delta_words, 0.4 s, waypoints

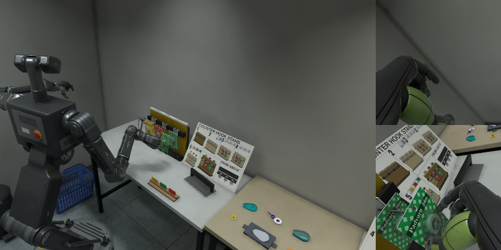R -112 894 1411, 53 57 63, 76 2 -65, 27, tips 15 17 124, 15 75 125, 6 44 63, -10 43 56, -22 42 50. L -787 706 1694, 14 86 48, -24 50 -83, 38, tips 15 -10 124, 15 -83 126, 6 -44 74, -10 -41 66, -21 -39 59. Base. Camera 1829, 2 47 88, 100 -5 0

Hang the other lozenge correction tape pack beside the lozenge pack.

R right 5 down 4 away 6 close 15t501513498i501487498m500500500r500499500l501499501 L right 0 close 1t500500500i500500500m500500500r500500500l501500499 B500500500
